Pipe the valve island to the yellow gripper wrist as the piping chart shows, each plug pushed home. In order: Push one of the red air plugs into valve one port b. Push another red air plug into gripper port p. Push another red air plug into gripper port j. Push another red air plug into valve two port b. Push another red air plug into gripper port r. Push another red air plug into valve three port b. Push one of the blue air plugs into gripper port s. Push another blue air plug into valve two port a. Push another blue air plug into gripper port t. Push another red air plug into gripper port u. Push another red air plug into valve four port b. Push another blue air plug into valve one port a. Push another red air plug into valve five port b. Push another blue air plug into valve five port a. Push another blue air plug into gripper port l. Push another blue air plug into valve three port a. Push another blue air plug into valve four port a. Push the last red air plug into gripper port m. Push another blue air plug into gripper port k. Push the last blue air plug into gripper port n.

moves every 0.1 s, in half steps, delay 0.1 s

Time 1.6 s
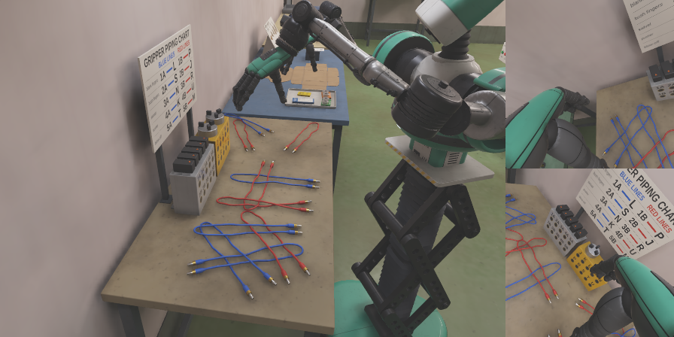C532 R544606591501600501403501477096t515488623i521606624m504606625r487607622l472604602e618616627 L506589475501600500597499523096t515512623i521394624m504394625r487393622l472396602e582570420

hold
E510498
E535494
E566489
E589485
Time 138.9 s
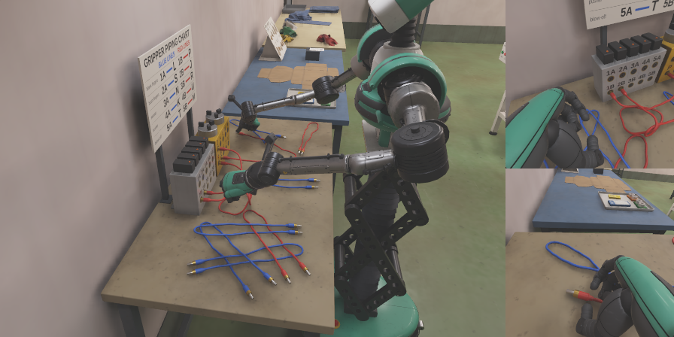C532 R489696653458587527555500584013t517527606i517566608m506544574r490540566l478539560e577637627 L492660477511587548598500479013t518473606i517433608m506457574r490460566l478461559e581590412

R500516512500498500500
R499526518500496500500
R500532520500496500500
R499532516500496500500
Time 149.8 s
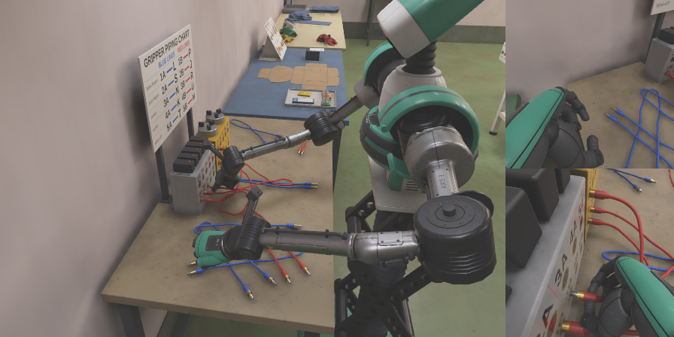C532 R467696532449586498534522592002t515534606i518556609m506546563r490543555l478542550e559641544 L481660416511587548598500478013t518473606i517433608m506457574r490460566l478461559e569590351

Rt504518490i504483489
Rt505520488i504481487
Rt505522487i504480486
Rt506523486i505479485
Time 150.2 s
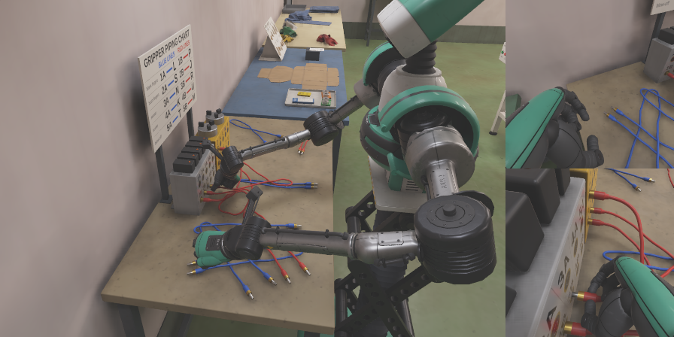C532 R467696532449586498534522591001t515535606i519556608m506545563r490543556l478542551e559641544 L481660416511587548598500478013t518473606i517433608m506457574r490460566l478461559e569590351

R492498502500502500500
R482498502500504500500
R474498503500506500500
R470496504
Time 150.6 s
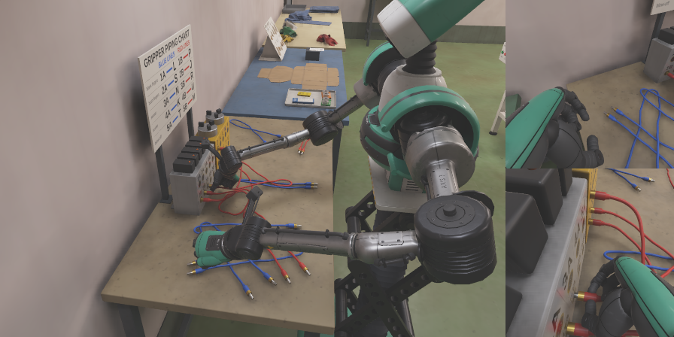C532 R465696533449586500537522590000t513535606i518556608m506545563r490544556l478542551e557639542 L481660416511587548598500478013t518473606i517433608m506457574r490460566l478461559e569590351

R470496504500502502500
R476498503
R484498503
R496498501500496500500
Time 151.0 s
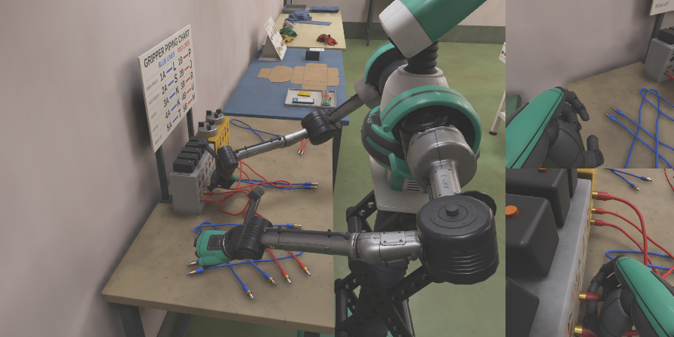C532 R464696533449586500537522590000t512536606i518556608m506545563r490544556l478542551e556638541 L482660416511587548598500478013t518473606i517433608m506457574r490460566l478461559e569590351

R502498500
R504498499500496500500
R504498497500496500500
R504498497
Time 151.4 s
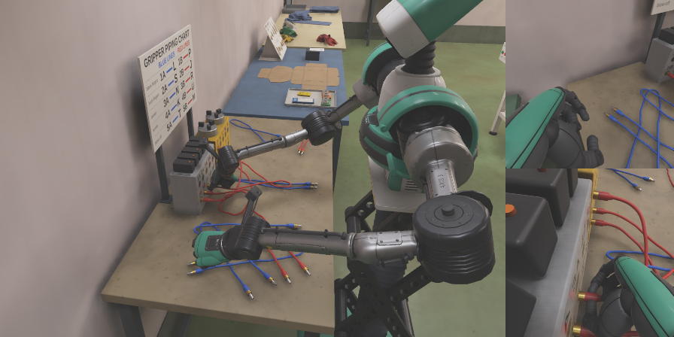C532 R464696533449586499535522591000t514535606i519556608m506545563r490543556l478542551e557640543 L480660416511587548598500478013t518473606i517433608m506457574r490460566l478461559e569590351

Rt506520488i504480487
Rt506522486i505479485
hold
Rt506519488i504482488m500500501r500499501l501499501
Rt504508495i501494495m500499506r499500503l501498503
R502498500t503498501i499505499m500498508r500498508l501497505
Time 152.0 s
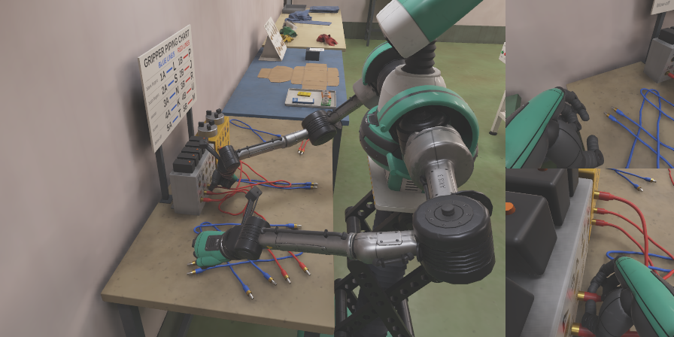C532 R465696533449586498535522591001t515535606i518557608m506544564r490543557l478541552e557640543 L481660416511587548598500478013t518473606i517433608m506457574r490460566l478461559e569590351

Rt503495500i499508499m500499506r500497509l500499505
Rt503494501i499508500m500500503r500498508l500499503
Rt502495500m500500502r500499505l500500502
Rt501498500i500501500m500500504r500500504l501500502
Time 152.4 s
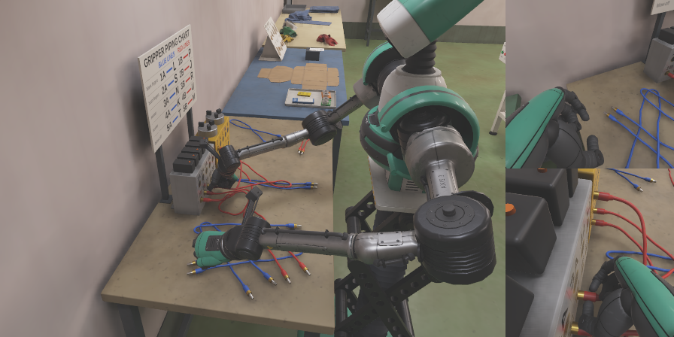C532 R465695533449586498535522591009t518530607i518565608m506543570r490540566l478539557e557640543 L481660416511587548598500478013t518473606i517433608m506457574r490460566l478461559e569590351

Rt500500499i500499500
Rt499501500l500500502
R502500500500498502500
R506496499500494502500l500500501
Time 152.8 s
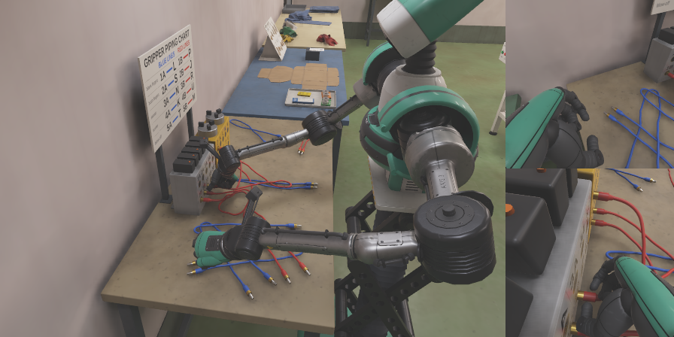C532 R465695533449586498535522591010t518529606i518565608m506543574r490540568l479539559e558640543 L481660416511587548598500478013t518473606i517433608m506457574r490460566l478461559e569590351

R512490500502490502500r500501500
R524480497503482504500e529512545
R538468495501472506500t500498500i500501500r500500498
R550462494502460508500i500502500r500500498
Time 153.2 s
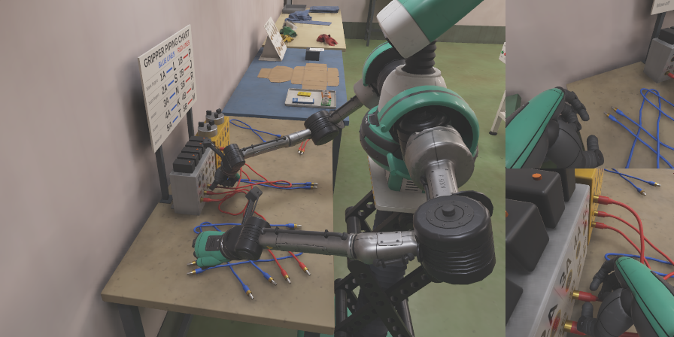C532 R470691532447585492522522595010t517529607i518565608m506543574r490540568l479539560e564643551 L481660416511587548598500478013t518473606i517433608m506457574r490460566l478461559e569590351

R556458497502452508500
R558464503501448506500
R553474510503446504500e566480589
R548482515504444501500e562468588
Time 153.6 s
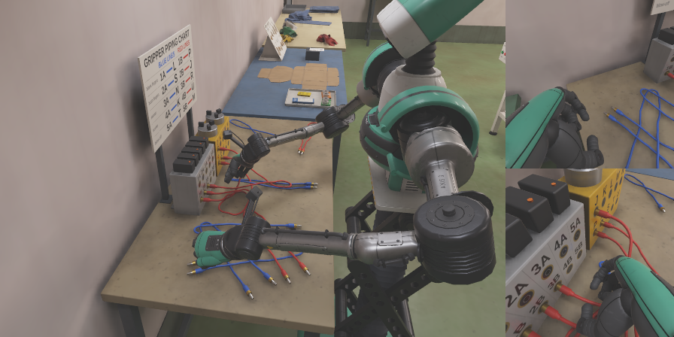C532 R481684531449583477490521597012t517528607i518567608m506543574r490540567l479539560e578642570 L481660416511587548598500478013t518473606i517433608m506457574r490460566l478461559e569590351

R546486517504442499500e561460584
R547490519504442499500e562454577
R545488520504442501500e559444572
R545488520504442501500
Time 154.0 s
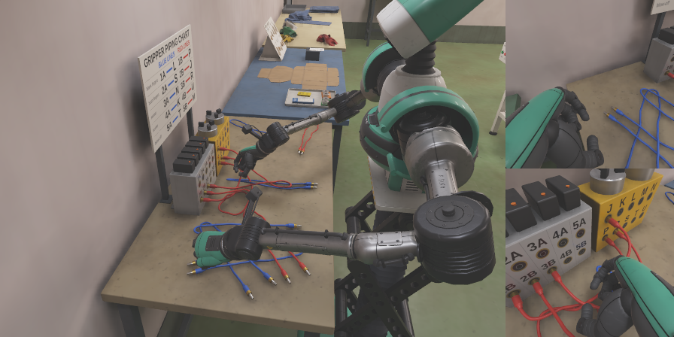C532 R491682534462584461451518585012t517528607i518567608m506543574r490540566l479539560e590633586 L481660416511587548598500478013t518473606i517433608m506457574r490460566l478461559e569590351

R543490520502442502500
R543490522502442502500
R543488522502444502500
R543488520502444502500
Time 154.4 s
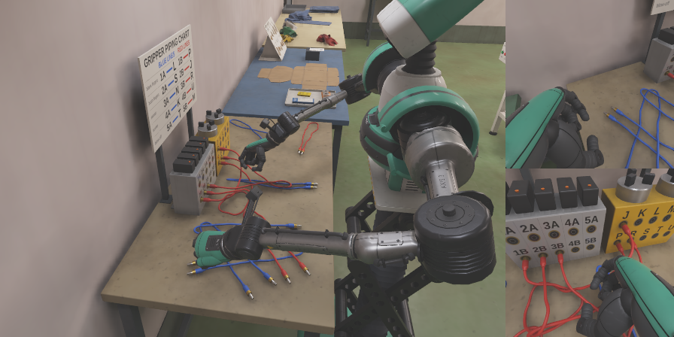C532 R502680538480585451420515558012t517528607i518567608m506543574r490540566l479539560e601618597 L481660416511587548598500478013t518473606i517433608m506457574r490460566l478461559e569590351

R543488520503442504500
R543490520503442504500
R543490520503442504500
R543492520503442504500
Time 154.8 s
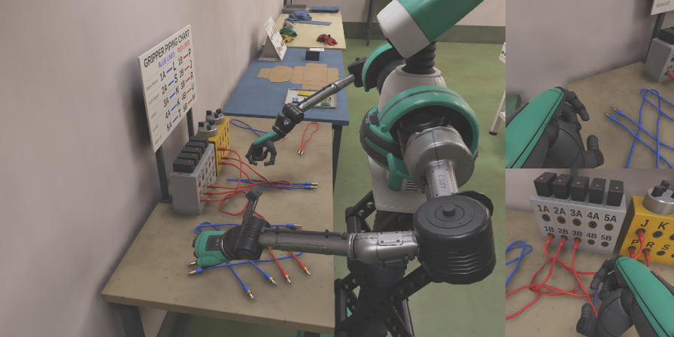C532 R512678542500586449403512521012t517528607i518567608m506543574r490540566l479539560e607606602 L481660416511587548598500478013t518473606i517433608m506457574r490460566l478461559e569590351

R541494521501444504500
R540498519499444504500
R542500518499442504500
R542502518497442505500
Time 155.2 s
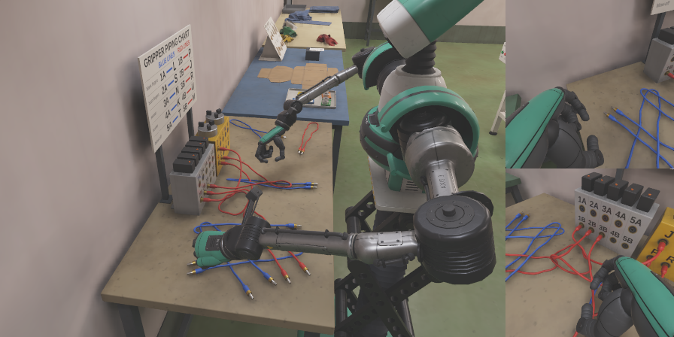C532 R523677546520587455404509475012t517528607i518567608m506543574r490540566l479539560e609601603 L481660416511587548598500478013t518473606i517433608m506457574r490460566l478461559e569590351

R542502516497442505500
R542502516496442503500
R544504516498442502500
R544504516498442502500
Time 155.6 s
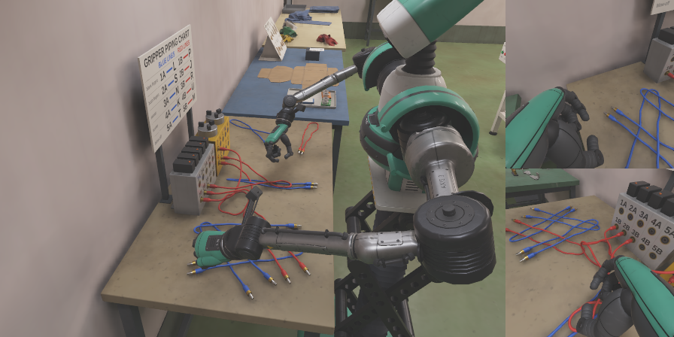C532 R533678550535587465422506437012t517528607i518567608m506543574r490540566l479539560e608603602 L481660416511587548598500478013t518473606i517433608m506457574r490460566l478461559e569590351

R546504515496442503500
R546504515496442501500
R546504517498442500500
R544504516498442500500
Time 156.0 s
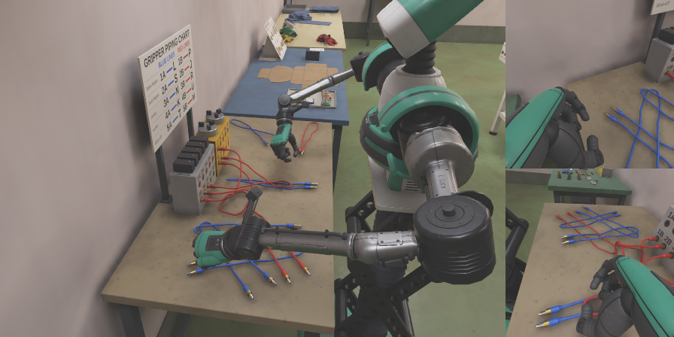C532 R544679554545587480455502411012t517528607i518567608m506543574r490540566l479539560e606606601 L481660416511587548598500478013t518473606i517433608m506457574r490460566l478461559e569590351

R544506516496444501500e479510496
R537512513498452500500
R531520512500462500500
R520524506500474498500
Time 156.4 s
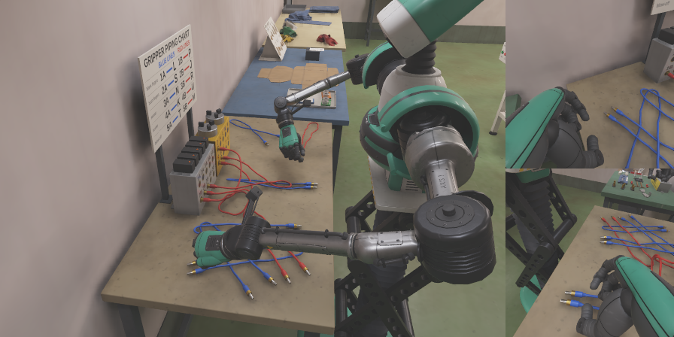C532 R552682558549587494488500401012t517528607i518567608m506543574r490540566l479539560e603609601 L481660416511587548598500478013t518473606i517433608m506457574r490460566l478461559e569590351

R509524502500486498500
R502516502
hold
hold
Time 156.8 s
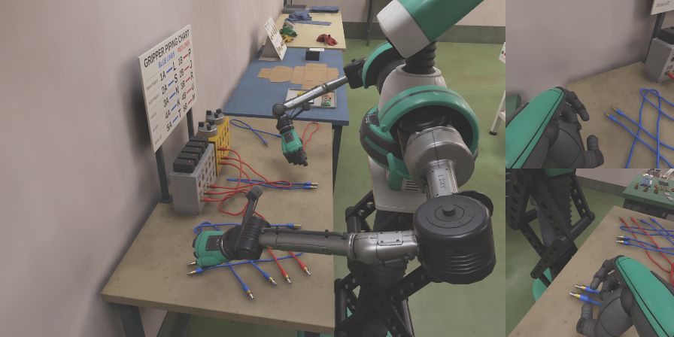C532 R553685559550587497495500400012t517528607i518567608m506543574r490540566l479539560e601611600 L481660416511587548598500478013t518473606i517433608m506457574r490460566l478461559e569590351

R503508495501500506500
R504520489500500510500
R507536482501498516500
R510546480502498522500
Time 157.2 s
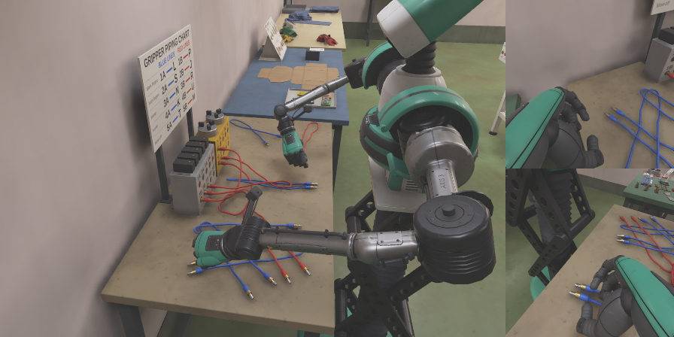C532 R554688557545589497495500400012t517528607i518567608m506543574r490540566l479539560e603611600 L481660416511587548598500478013t518473606i517433608m506457574r490460566l478461559e569590351

R511542482502498520500
R507528486501498514500
R503514493
R500504498501500504500
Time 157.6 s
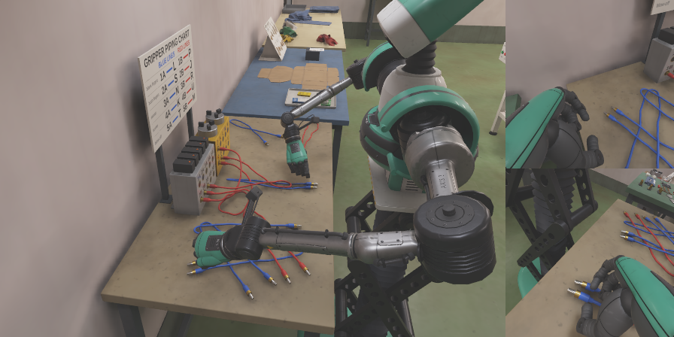C532 R555696554534594499497500400012t517528607i518567608m506543574r490540566l479539560e605611600 L481660416511587548598500478013t518473606i517433608m506457574r490460566l478461559e569590351

hold
hold
R502506498493502493500
R502516498487502486500
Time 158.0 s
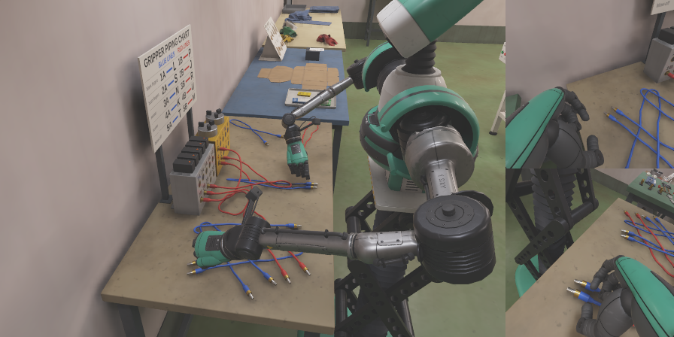C532 R555696553533594499496500400012t517528607i518567608m506543574r490540566l479539560e605612600 L481660416511587548598500478013t518473606i517433608m506457574r490460566l478461559e569590351

R501524496482502481500
R501526496480502480500
R501526496484502483500
R502524498490500490500
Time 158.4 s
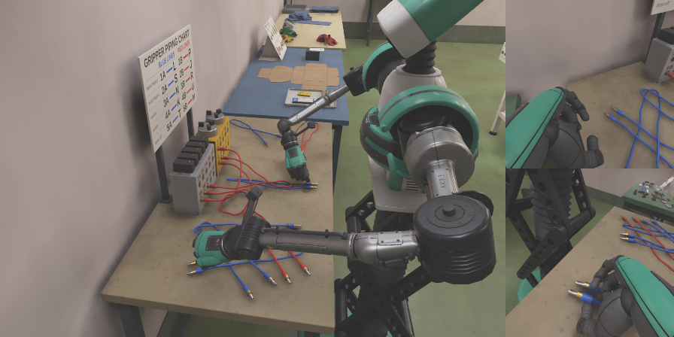C532 R556702552547587485493487401012t517528607i518567608m506543574r490540566l479539560e600620596 L481660416511587548598500478013t518473606i517433608m506457574r490460566l478461559e569590351

R500520502495500495500
R502516508
R501508516
R502502522
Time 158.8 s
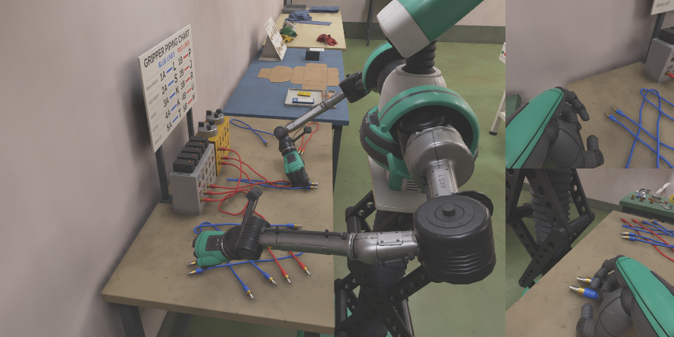C532 R556705553549585483493484401013t517528607i518567608m506543574r490540566l479539560e598622594 L481660416511587548598500478013t518473606i517433608m506457574r490460566l478461559e569590351

R503502526
R503500526502500500500
R502498520508500500500
R500496510516500499500t500499500
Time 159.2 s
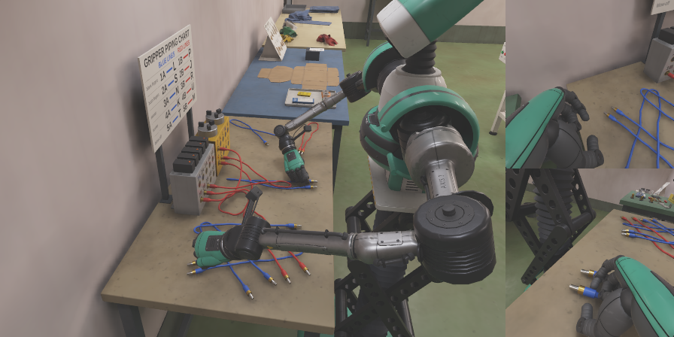C532 R557705559549586485493487401012t517528607i518567608m506543574r490540566l479539560e599621595 L481660416511587548598500478013t518473606i517433608m506457574r490460566l478461559e569590351

R500496502520500498500
R499496496520500498500
R499496496512500500500
hold
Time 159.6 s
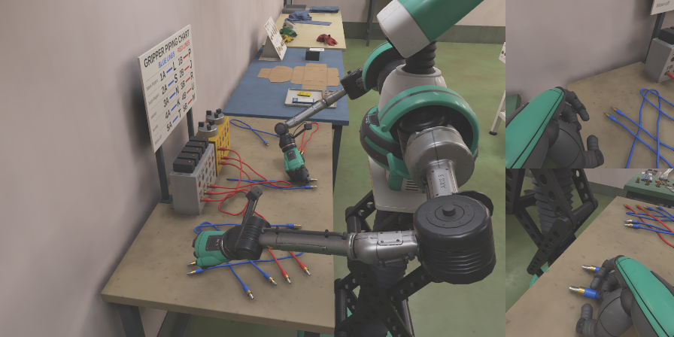C532 R556704559550587496493499400013t517527607i518567608m506543574r490540566l479539560e599619596 L481660416511587548598500478013t518473606i517433608m506457574r490460566l478461559e569590351

hold
hold
R500500498502496500500
R501500494502490500500
R500502492502488500500
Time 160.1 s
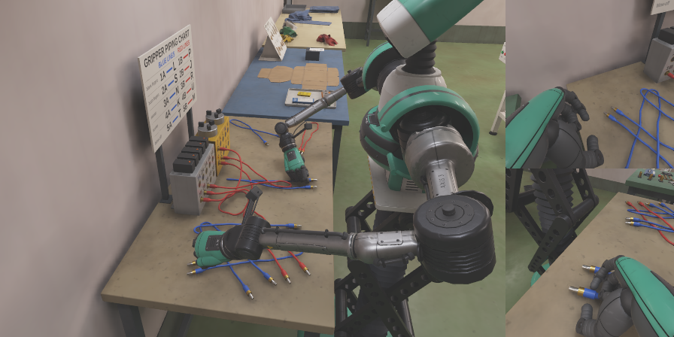C532 R556704559550587498495500400013t517527607i518567608m506543574r490540566l479539560e599620596 L481660416511587548598500478013t518473606i517433608m506457574r490460566l478461559e569590351

R500506492500490500500t500503500i500497500
R499508494500494500500t500505500i500495500
R500508498
Ri501495500
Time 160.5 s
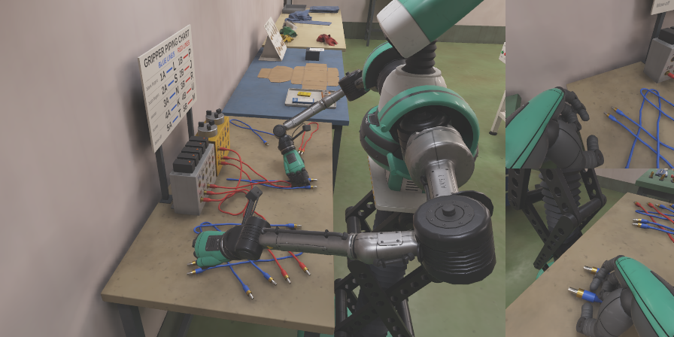C532 R556706557550587501501500400007t517531607i518563608m506543574r490540566l479539560e597621595 L481660416511587548598500478013t518473606i517433608m506457574r490460566l478461559e569590351

Rt500502500i501495500
Ri501495500
Rt500502500i500495500
Rt500502498i500496498
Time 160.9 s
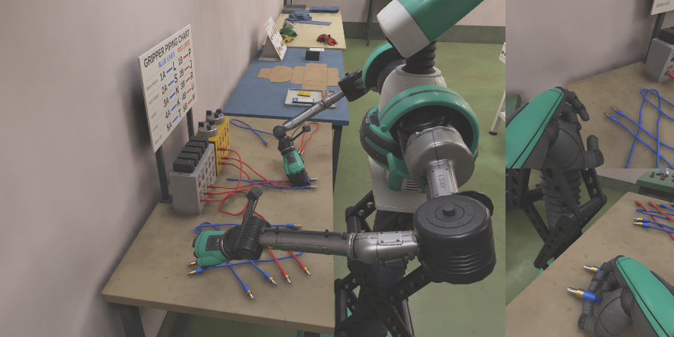C532 R556706557550587501501500400003t517533607i518558608m506543574r490540566l479539560e597621595 L481660416511587548598500478013t518473606i517433608m506457574r490460566l478461559e569590351

Rt501512494i502488493m500500498r500500497l500500498
Rt502520488i504481487m500500497l501500497
R500494500t503522487i505480486m500500497r500500497
R500488502m500500497r500500497l501501497
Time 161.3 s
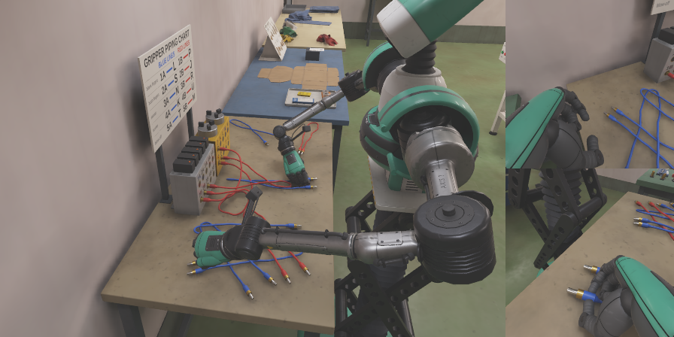C532 R557706557550587501501501400001t517534606i519556607m506543572r490540564l479539557e597621595 L481660416511587548598500478013t518473606i517433608m506457574r490460566l478461559e569590351

R500474508m500500497r500500497
R497464517m500500497r500500497l500500498
R492460532m500500497r500500497l500500498
R488462551
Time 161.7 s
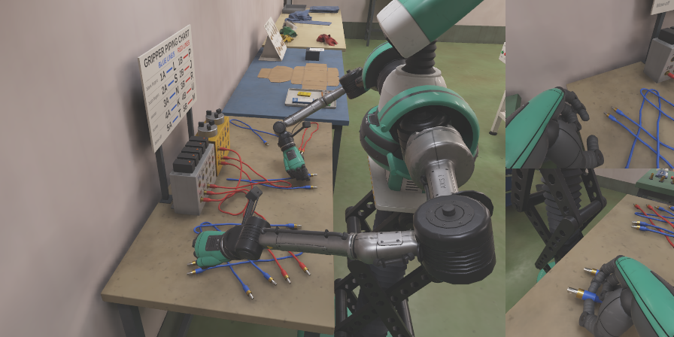C532 R556699561550587501501501400000t517535606i519557607m507543568r490540560l479540554e599618597 L481660416511587548598500478013t518473606i517433608m506457574r490460566l478461559e569590351

R485468570m500500497r500501497l500501498
R483476581e489484504
R480472575
R475462562m500501498r499501499l500501499
